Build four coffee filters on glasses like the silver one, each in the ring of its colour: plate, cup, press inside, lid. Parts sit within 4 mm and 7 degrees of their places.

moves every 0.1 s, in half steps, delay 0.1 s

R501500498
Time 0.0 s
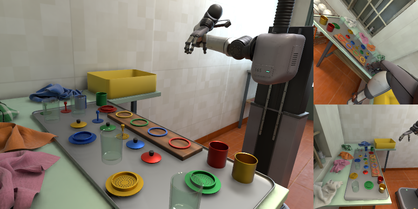C517 R547512496500600500418500442080t513490603i518589604m503590605r489590602e563498579

B503499502
B511495507
B522490515
B534486523
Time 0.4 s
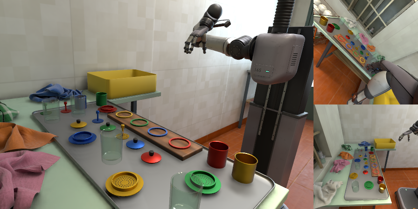C517 R545512495499600500419500441080t513490603i518589604m503590605r489590602e561499578

B544482529
B552479534
B558477538
B562476541
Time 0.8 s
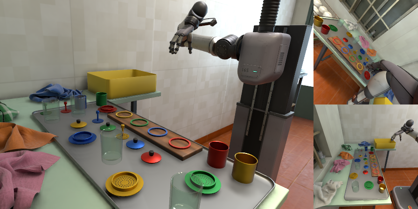C517 R525512481500600500424500435080t513490603i518589604m503590605r489590602e538499567

B564475542
B563475542
B560477540
R504498498 B555478537
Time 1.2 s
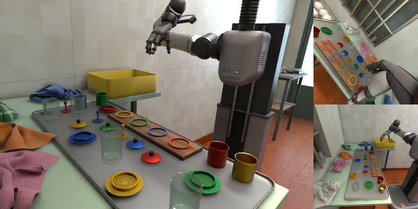C517 R501512459500600500433500426080t513490603i518589604m503590605r489590602e504498547

B549481533
B540484527
B529488520
B518492512
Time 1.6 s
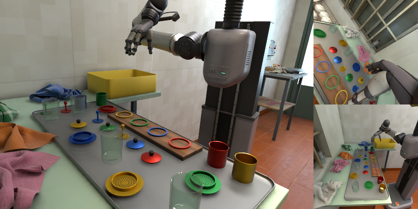C517 R486512441500600500440500420080t513490603i518589604m503590605r489590602e479498527

hold
hold
hold
hold
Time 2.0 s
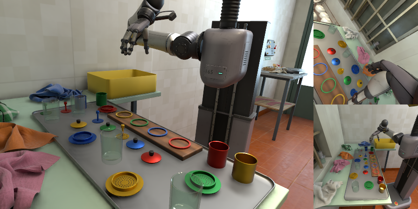C517 R484512439500600500441500419080t513490603i518589604m503590605r489590602e473498523

hold
hold
hold
R503498499
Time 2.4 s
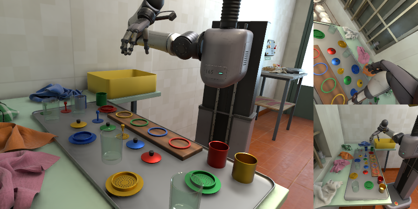C517 R484512439500600500441500419080t513490603i518589604m503590605r489590602e474498523

hold
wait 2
Rr500498500
Ri501500500m501500500r500479500
Ri502500500r501454487
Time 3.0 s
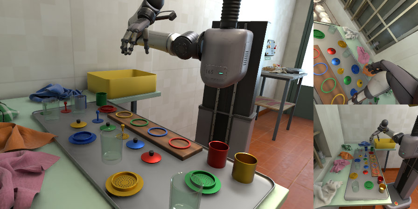C517 R484512439500600500441500419080t513490603i518589604m503590605r489588602e474498523

Rm502500500r502450465
Rr502466454
Rr501489468
Rr501498485
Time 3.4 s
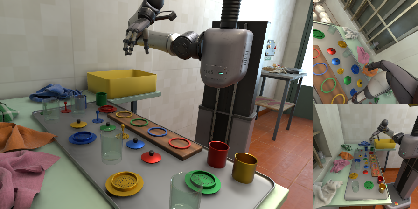C517 R484512439500600500441500419080t513490603i520589604m505590605r491534560e474498523

Rr500500495
hold
R499500497503498499500r500500499
R494502499506494499500
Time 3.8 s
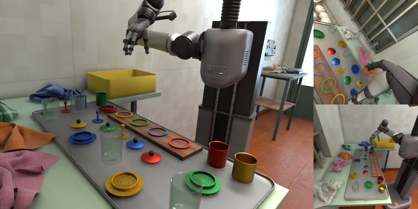C517 R484512439500600500441500419080t513489603i520589604m505590605r491534556e474498523

R485504498509488496500
R473506497513480494500
R462508497516474489500
R452512498520466487500
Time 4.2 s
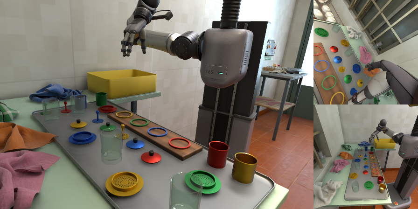C517 R481513439502600506447506415080t513489603i520589604m505590605r492534556e473498522

R442516499520460484500
R432520500517454485500
R421526502513450482500
R411532506506446483500
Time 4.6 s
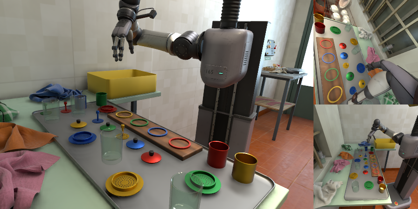C517 R472516439509598518469519407080t513489603i520589604m505590605r492534556e473499522

R404540510501444484500
R398546516494446487500
R395550521488448490500
R393552527483452494500
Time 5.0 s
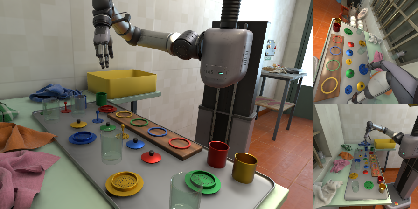C517 R456522442513597521500521402080t513489603i520589604m505590605r492534556e472499521

R394554533479458499500
R399556536479464503500
R407554539479468508500
R418550541479474511500
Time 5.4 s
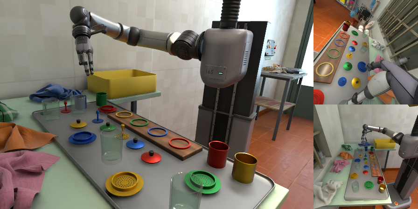C517 R438531447510599513524510403080t513489603i520589604m505590605r492534556e472500519

R428542540480478513500
R440536536483484513500
R453526530488488511500
R468518520492492509500
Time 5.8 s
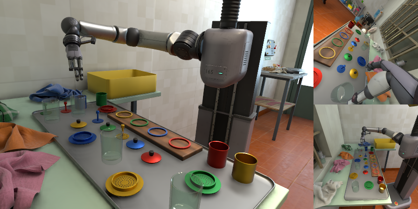C517 R426539453503600502535501406080t513489603i520589604m505590605r492534556e471500519

R483510513
hold
hold
hold
